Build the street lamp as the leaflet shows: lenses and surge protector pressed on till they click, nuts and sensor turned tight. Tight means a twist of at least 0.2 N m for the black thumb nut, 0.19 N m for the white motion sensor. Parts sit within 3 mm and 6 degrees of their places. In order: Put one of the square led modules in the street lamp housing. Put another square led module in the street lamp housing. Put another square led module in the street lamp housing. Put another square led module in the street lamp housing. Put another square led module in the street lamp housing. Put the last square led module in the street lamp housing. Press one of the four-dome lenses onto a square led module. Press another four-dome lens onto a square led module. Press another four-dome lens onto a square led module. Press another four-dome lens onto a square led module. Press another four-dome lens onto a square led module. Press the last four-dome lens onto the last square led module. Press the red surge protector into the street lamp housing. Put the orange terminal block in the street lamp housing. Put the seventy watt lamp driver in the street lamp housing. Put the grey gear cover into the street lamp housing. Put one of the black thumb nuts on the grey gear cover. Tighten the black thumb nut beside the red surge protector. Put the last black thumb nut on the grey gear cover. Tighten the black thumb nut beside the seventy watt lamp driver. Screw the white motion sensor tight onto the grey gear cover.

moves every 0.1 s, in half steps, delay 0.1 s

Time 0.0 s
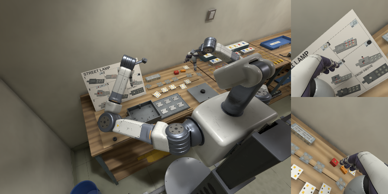C547 R577653473500600500458500591096t515488623i521606624m504606625r487607622l472604602e661643443 L466652434500600500542500409096t515512623i521394624m504394625r487393622l472396602e451652349

hold
B500495504
B500483515
B500467530
B499454541
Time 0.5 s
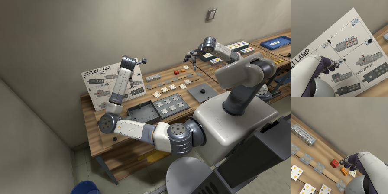C547 R576653475501600500454500589096t515488623i521606624m504606625r487607622l472604602e662643449 L467653432500600500546500411096t515512623i521394624m504394625r487393622l472396602e456652346

B497447547
B496448546
B495455540
B495468529
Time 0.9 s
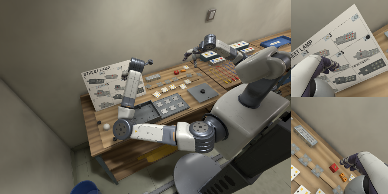C547 R578653481500600500442500582096t515488623i521606624m504606625r487607622l472604602e665643466 L475652424500600500558500418096t515512623i521394624m504394625r487393622l472396602e474652337

B498485514
hold
hold
hold
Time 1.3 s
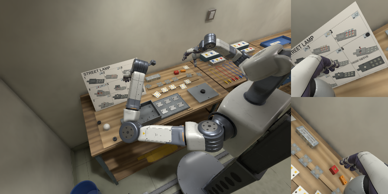C547 R577653482500600500440500580096t515488623i521606624m504606625r487607622l472604602e665643469 L476653422500600500560500420096t515512623i521394624m504394625r487393622l472396602e478652336

hold
hold
hold
hold
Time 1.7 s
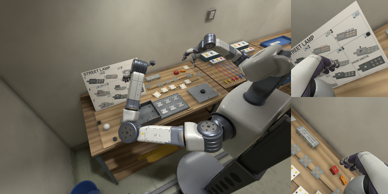C547 R577653482500600500440500580096t515488623i521606624m504606625r487607622l472604602e665643469 L476652422500600500560500420096t515512623i521394624m504394625r487393622l472396602e478652336

hold
hold
hold
hold
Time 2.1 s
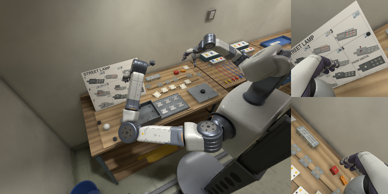C547 R577653482500600500440500580096t515488623i521606624m504606625r487607622l472604602e665643469 L476652422500600500560500420096t515512623i521394624m504394625r487393622l472396602e478652336

Ri498500500m500487500r500495501
Ri496500500m500461491r500472499l501485506
Ri495500500m501443468r501440477l505454502
Rm502453454r502441452l507437478
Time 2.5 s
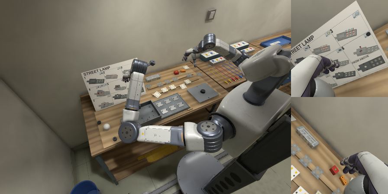C547 R577653482500600500440500580083t515488623i517606624m504567615r485574619l473586609e665643469 L476652422500600500560500420096t515512623i521394624m504394625r487393622l472396602e478652336

Ri498500500m502477460r505466447l506452454
Rr503492467l504481457
Rm501499492r500499492l500500479
Rr500500498l501500496
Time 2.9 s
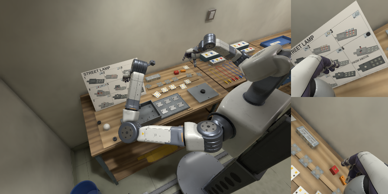C547 R577653482500600500440500580072t515488623i516605624m506544575r491540568l478539562e665643469 L476652422500600500560500420096t515512623i521394624m504394625r487393622l472396602e478652336

R502508502t500509501i500491501m500500499r499500498l501500497 L495500493
R506526505500502500500t500512501i500489501 L482502480500496500500
R509552509500504500500t500514501i500487501 L464506460500492500500
R514580516500510500500t500512500i500487500 L447510438500484500500
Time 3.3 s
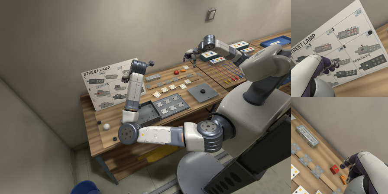C547 R578658483500600500441500581054t515499624i516594625m506544574r490540566l479539560e668645468 L473653419500600500562500421096t515512623i521394624m504394625r487393622l472396602e477652332

R518602520500514500500t500513500i500486500 L431512420500476500500
R522614523500518500500t500513500i500488500 L422514410500470500500
R522616523500518500500t500512500i500490500m500500499r500501499l500500499 L420516408500466500500
R522614523500518500500t500501500i500498500m500499500r500501500l500501500 L420518408500466500500
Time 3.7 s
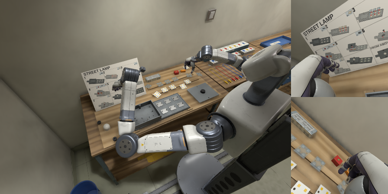C547 R582679487500600500450500587032t515514624i516578625m506544574r490540566l479539559e675653465 L458656402500600500575500434096t515512623i521394624m504394625r487393622l472396602e476652316

R518602520500516500500t500508499i500490499m500500499 L420518408500464500500
R513580514500510500500t500499500i500501500m500500501l500500501 L420518406498464500500
R507552507502506500500 L420518408500466500500e511480423
R504524502 L423520413500470500500e512476429
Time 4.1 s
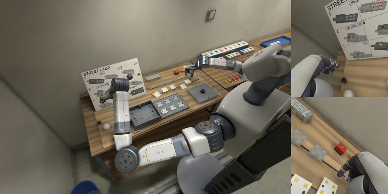C547 R584696490500600500457500590028t515517624i516576625m506544574r490541566l478539560e678658462 L442659384500600500589500454096t515512623i521394624m504394625r487393622l472396602e478650300

L432520422500476500500
L449518440500484500500
L468516462500490502500
L484510482
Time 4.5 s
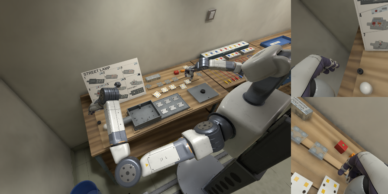C547 R585696490500600500458500591030t515515624i516578625m506544575r490541566l478539560e678659462 L432663371500600501594500465096t515512623i521394624m504394625r487393622l472396602e480647290

hold
hold
hold
R500520502
R500538502
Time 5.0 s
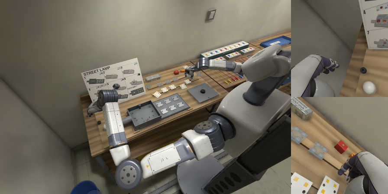C547 R585697490500600500458500591030t515515624i516578625m506544575r490541566l478539560e678659462 L431663371500600500594500466096t515512623i521394624m504394625r487393622l472396602e480647289

R500548500498500500500
R500540500
R498526500
hold
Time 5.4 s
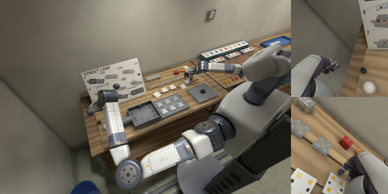C547 R585705490500600499458501591030t515515624i516578625m506544575r490541566l478539560e678662461 L431663371500600500594500466096t515512623i521394624m504394625r487393622l472396602e480647289

R500500500
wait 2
Rt500505500i500496500
hold
Rt500505500i500496500
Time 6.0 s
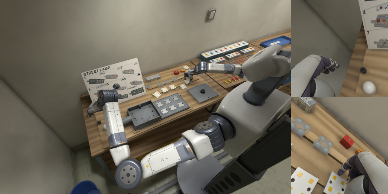C547 R585705490500600499458501591027t515517624i516576625m506544575r490541566l478539560e679662461 L431663371500600500594500466096t515512623i521394624m504394625r487393622l472396602e480647289

Rt500504500i500496500
Rt500504500i500496500
Rt500504500i500496500
Rt500505500i500495500
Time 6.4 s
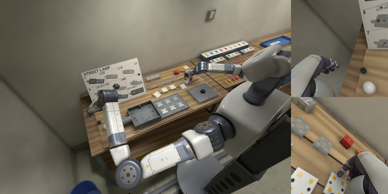C547 R585705490500600500458500591021t515522625i516572625m506544575r490541566l478539560e678661461 L431663371500600500594500466096t515512623i521394624m504394625r487393622l472396602e480647289

Rt500505500
Rt500505500i500495500
Rt500504499i500496499m500500499l501500499
Rt501511497i501489497m500500497r500500498l501500498
Rt501518495i502483495r500500497l501500497
Rt501520494i502481494m500500497
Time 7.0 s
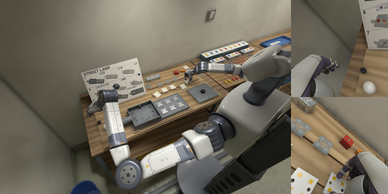C547 R584705490500600500458500591017t515524625i515569625m506544573r490541565l479539559e678661461 L431663371500600500594500466096t515512623i521394624m504394625r487393622l472396602e480647289

Rm500500497r500500497l501500497
Rm500500497r500500497
Rm500500497l501500498
Rm500500497r500500497l500500498
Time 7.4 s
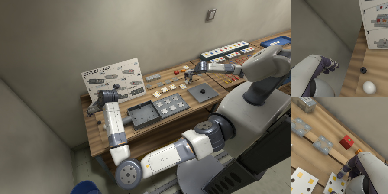C547 R584705490500600500458500591017t515524625i515569625m507544569r490540562l479539556e678661461 L431663371500600500594500466096t515512623i521394624m504394625r487393622l472396602e480647289

R498500498
R493486491m500500497r500501497l500500498
R484472478
R464462448500500502500m500500497r500501498l500501498
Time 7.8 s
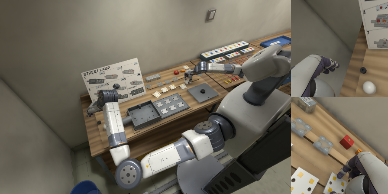C547 R584704489500600499458501591017t515524624i515569625m507544566r490541559l479539553e677661462 L431663371500600500594500466096t515512623i521394624m504394625r487393622l472396602e480647289

R445464417
R430470395500500502500
R424476389500500502500m500501499r500501499l500501499
R421482382
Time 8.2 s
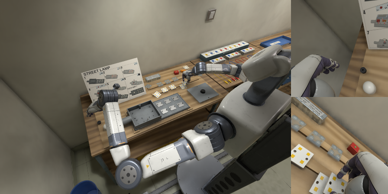C547 R573697473499600499458500591017t515524624i515569625m507544564r490541557l478540552e663664464 L431663371500600500594500466096t515512623i521394624m504394625r487393622l472396602e480647290

R421486384500500502500e382492511
R421490384r499501499l500501500e379456516
R426494391498498502500e382434513
R442500411e401442505
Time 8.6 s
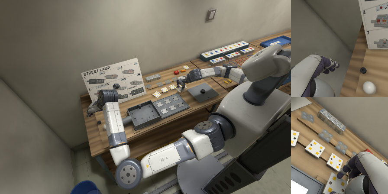C547 R557695450497600500458499591018t515524624i515569625m507545563r490542556l478542551e639659467 L431663371500600500594500466096t515512623i521394624m504394625r487393622l472396602e480646289

R459506437498500500500e428460498
R480506467e458480495
hold
hold
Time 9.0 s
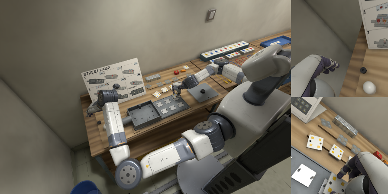C547 R550695439497600499458500591018t515524624i515569625m507545563r490543556l478542551e629653466 L431663371500600500594500466096t515512623i521394624m504394625r487393622l472396602e480646289

hold
hold
R498510500
R498520500500498502500e504494502
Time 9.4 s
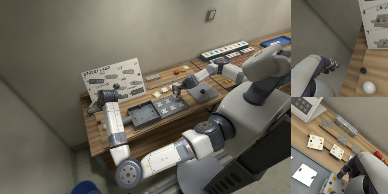C547 R550695439497600499458500591018t515524624i515569625m507545563r490543556l478542551e629654466 L431663371500600500594500466096t515512623i521394624m504394625r487393622l472396602e480646289

R498524500e502490502
R500518502e504486504
R500516500
R500514500
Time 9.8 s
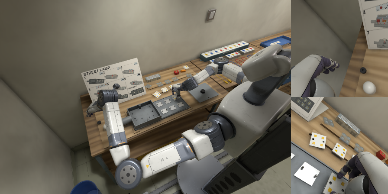C547 R550700439496600498457500590018t515524624i515569625m507545563r490543556l478542551e630652467 L431663371500600500594500466096t515512623i521394624m504394625r487393622l472396602e480646289

R500514500
R500512500
hold
hold
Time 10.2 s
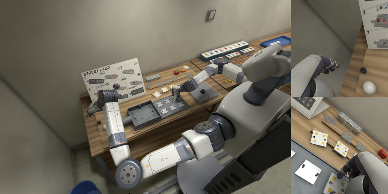C547 R550702439496600499457500590018t515524624i515569625m507545563r490543556l478542551e630653467 L431663371500600500594500466096t515512623i521394624m504394625r487393622l472396602e480646289

hold
R500502500t502517496i503484496m500500501r500500501 L500502502
R500500500t501507498i502494498m500499505r501498503l500499501 L502502502
R500498500t500495500i500505500m500501507r500499505l501499504 L502502502
R498494502t500491500i500509500m500499509r500499505l501498505 L500502502
R495480509t500490500i500510500m500499507r500499504
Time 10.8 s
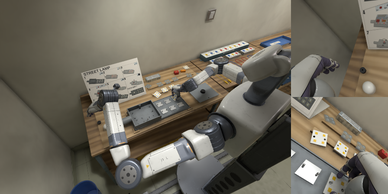C547 R550702439496600498457500590020t515523624i515571625m507545568r490541560l478541554e630653467 L431663371500600500594500466096t515512623i521394624m504394625r487393622l472396602e480647290

R485468522500500498500t500494500i500506500r500500502
R466464550r500500502l500500502
R445470578500502498500r500500502
R432484599502502496500i500499500r500500502l500500502
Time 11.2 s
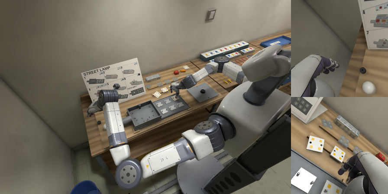C547 R545696446497600499457500590031t515515624i515579625m507543574r490541563l478540557e629648467 L431664371500600500594500466096t515512623i521394624m504394625r487393622l472396602e480647290

R430496601r500500502
R444508584502500498500
R461514558r500499501l501500501
R480512530502500500500
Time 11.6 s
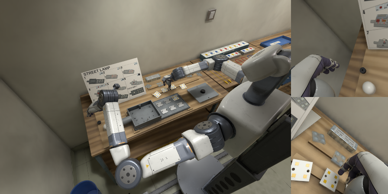C547 R533696463500600499458501591031t515515624i515578625m507543574r490541565l478540559e624646466 L431664371500600500594500466096t515512623i521394624m504394625r487393622l472396602e480647290

hold
Rl500499500
hold
hold
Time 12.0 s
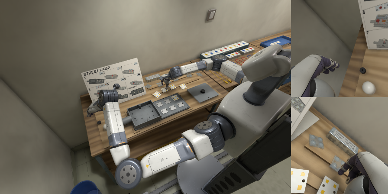C547 R532697466500600500458500591031t515515624i515578625m507543574r490540566l479539559e623646466 L431664371500600500594500466096t515512623i521394624m504394625r487393622l472396602e480647290

R500518498
R500536498
R500546498500502498500
R498540500
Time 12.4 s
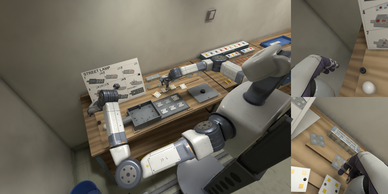C547 R532701466500600500458500591031t515515624i515578625m507543574r490540566l479539559e623649465 L431664371500600500594500466096t515512623i521394624m504394625r487393622l472396602e480647290

R498526498500500500500
hold
hold
hold
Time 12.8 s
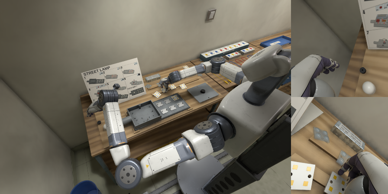C547 R532705465500600500458500591031t515515624i515578625m507543574r490540566l479539559e623650465 L431664371500600500594500466096t515512623i521394624m504394625r487393622l472396602e480647290

Rt500505500i500495500
hold
Rt500505500
Rt500504500i500496500
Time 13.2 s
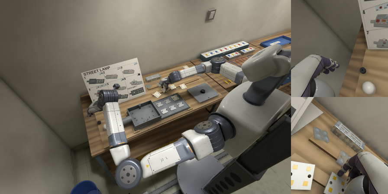C547 R532705465500600500458500591025t515519624i515574625m507543574r490540566l479539559e623650465 L431664371500600500594500466096t515512623i521394624m504394625r487393622l472396602e480647290

Rt500504500i500496500
Rt500504500i500496500
Rt500505500i500495500 L500500500
Rt500505500i500495500
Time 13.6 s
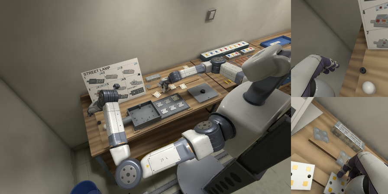C547 R532705465500600500458500591019t515523625i515570625m507543574r490540566l479539559e623650465 L431664371500600500594500466096t515512623i521394624m504394625r487393622l472396602e480647290

Rt500505500i500495500
Rt500502500i500500499
Rt501507498i501492498m500500499
Rt501514496i502485496m500500497r500500497l501501498
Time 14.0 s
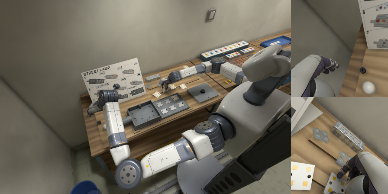C547 R532705465500600500458500591017t515524625i515570625m507543574r490540566l479539559e623650465 L431664371500600500594500466096t515512623i521394624m504394625r487393622l472396602e480647290

Rt502519494i503480494
Rm500500497r500500497l501500497
Rm500500497r500500497l500500498
Rm500500497l500500498
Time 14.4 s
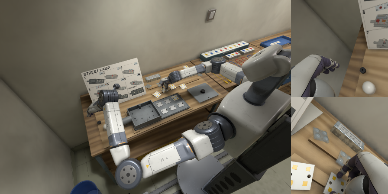C547 R532705465500600500458500591017t516524624i516570625m507543570r490540562l479539556e623650465 L431664371500600500594500466096t515512623i521394624m504394625r487393622l472396602e480647290

Rm500500497r500500497l500500498
hold
Rm500500497r500501497l500501498
R500500498
R499486490m500500497r500501498l500501498
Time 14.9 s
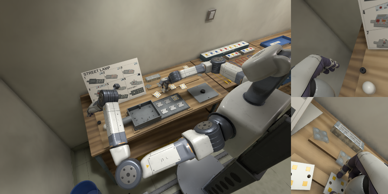C547 R532705465500600500458500591017t516524624i516570625m507543566r490540559l479540554e623650465 L431664371500600500594500466096t515512623i521394624m504394625r487393622l472396602e480647290

R497470475
R493456441m500501498r500501498l500501498
R491456404500500502500e465494488
R488460378e446500478
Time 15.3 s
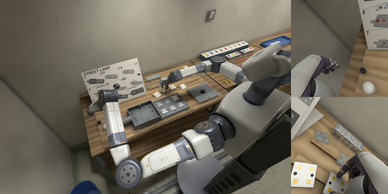C547 R531699458500600500458500591017t516524624i516569625m507544564r490541557l478541552e619648464 L431664371500600500594500466096t515512623i521394624m504394625r487393622l472396602e480647290

R487468370500502502500m500501499r499502499e435486472
R487476366e425470467
R487482364498502502500e420456461
R489492366e415456450
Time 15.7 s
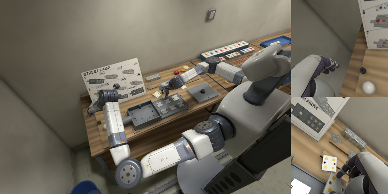C547 R528693432498600500459499591018t516524624i516569625m507545563r490543556l478542551e605643458 L431664371500600500594500466096t515512623i521394624m504394625r487393622l472396602e480647290

R488502376e423462449
R491518406500500500500e441500453
R493526441
R497522471
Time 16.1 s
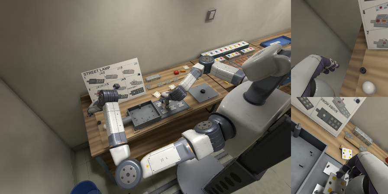C547 R526695410497600500459499591018t516524624i516569625m507545562r490543556l478542551e593641449 L431664371500600500594500466096t515512623i521394624m504394625r487393622l472396602e481646289

hold
R500502500
hold
hold
R500506500500502500500
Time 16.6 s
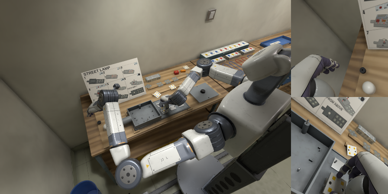C547 R526697408497600500459499591018t516524624i516569625m507545562r490543556l478542551e592642448 L431664371500600500594500466096t515512623i521394624m504394625r487393622l472396602e481646289

R498512498
R498516498500502498500
R498516500
R500516500
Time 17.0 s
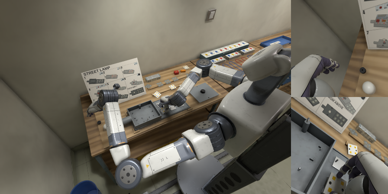C547 R526699408498600500461500592018t516524624i516569625m507545562r490543556l478542551e591643447 L431664371500600500594500466096t515512623i521394624m504394625r487393622l472396602e481646289

R500516500
R500514500
R500512500
hold
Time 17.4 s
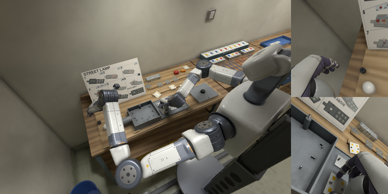C547 R526702408498600500461500592018t515524624i516569625m507545562r490543556l478542551e591644447 L431664371500600500594500466096t515512623i521394624m504394625r487393622l472396602e481646289

hold
R500504500500500500500
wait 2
Rt501517496i501483496m500500501r500500501l500500501
R500500500t500507498i500493498m500499505r500500503l501498502
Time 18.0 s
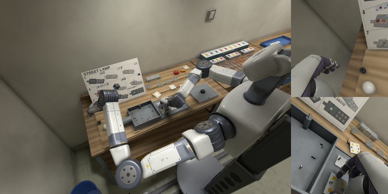C547 R526702408498600500461499592018t515524624i516570625m507545563r490543556l478542551e591644447 L431664371500600500594500466096t515512623i521394624m504394625r487393622l472396602e481646289

Rt500495500i499504500m499501507r500498507l501498504
R502496502t500491500i500509500m500499509r500498508l501498507
R499480510502498500500t500490500i500510500m500499508
R497466524504494500500m500498505r500499503
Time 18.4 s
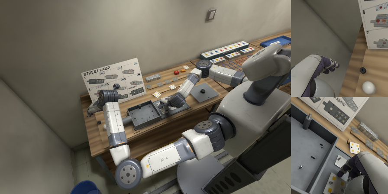C547 R526701409498600500460499592028t515517624i515577625m506544572r490541564l479539558e592644447 L431664371500600500594500466096t515512623i521394624m504394625r487393622l472396602e481646289

R489458557508484499500t500498500i500502500m500500502r500500502l500500502
R482462588514474500500e544460541
R477472614520464500500i500499500r500500501e559460549
R476484622522458503500e567470550
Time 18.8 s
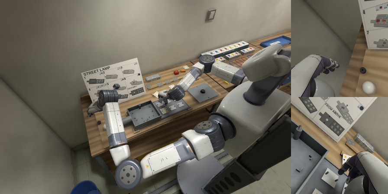C547 R523694424498600508446492584031t515515624i515579625m506544574r490541566l478539560e599636454 L431664371500600500594500466096t515512623i521394624m504394625r487393622l472396602e480647290

R476496624522458504500 L500500500
R477510616520462504500
R482524588516472504500
R487530557510482503500
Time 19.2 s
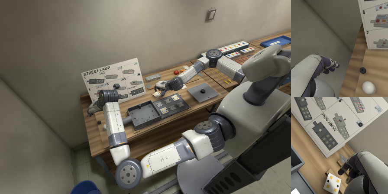C547 R518694447492598520427481566031t515515624i515578625m506544574r490541566l478539560e611633462 L431664371500600500594500466096t515512623i521394624m504394625r487393622l472396602e480647290

R493524525
hold
hold
hold
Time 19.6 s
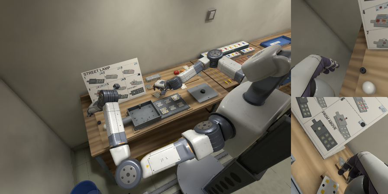C547 R517697450491597521425479563031t515515624i515578625m506544574r490541566l478539560e612635462 L431664371500600500594500466096t515512623i521394624m504394625r487393622l472396602e480647290

R498520502
R495538506498500502500
R495546507
R495540509
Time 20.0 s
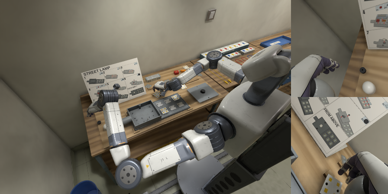C547 R516703451490597521425479563031t515515624i515578625m506544574r490541566l478539560e612638462 L431664371500600500594500466096t515512623i521394624m504394625r487393622l472396602e480647290

R497526506
R500510502
hold
hold
